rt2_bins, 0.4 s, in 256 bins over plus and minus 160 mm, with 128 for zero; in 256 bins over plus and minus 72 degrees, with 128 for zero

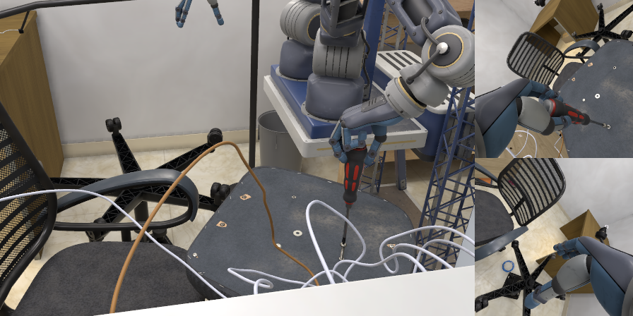R 521 8 952, 0 0 -100, 100 0 0, 81, tips 13 -10 103, 18 89 104, 3 90 105, -11 90 102. L 337 580 882, 5 -1 -100, -89 46 -5, 22, tips 13 -20 104, 21 -54 105, 6 -54 105, -8 -36 47. Camera 650 1224 1289, -16 -84 -51, -98 18 1

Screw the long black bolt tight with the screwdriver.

0 128 128 128 128 128 128 0 128 128 128 128 128 128 128 128 128 128 128 128 129 129 128 129 128 216 232 128 128 128 128 128 128 128 128 128 128 128 128
